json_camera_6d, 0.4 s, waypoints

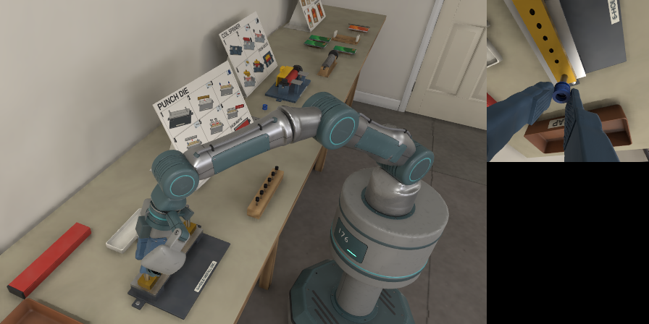R -214 232 862, -33 84 44, 47 55 -69, 21. Base. Camera 820, 6 -80 -60
{"arm": {"position": [-0.214, 0.232, 0.862], "rotation": [0.820, 0.022, 0.572, 0.469, 0.548, -0.693], "gripper": 0.021}, "base": [0.000, 0.000, 0.000]}

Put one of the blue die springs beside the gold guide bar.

{"arm": {"position": [-0.219, 0.237, 0.864], "rotation": [0.821, 0.026, 0.571, 0.470, 0.537, -0.700], "gripper": 0.000}, "base": [0.000, 0.000, 0.000]}
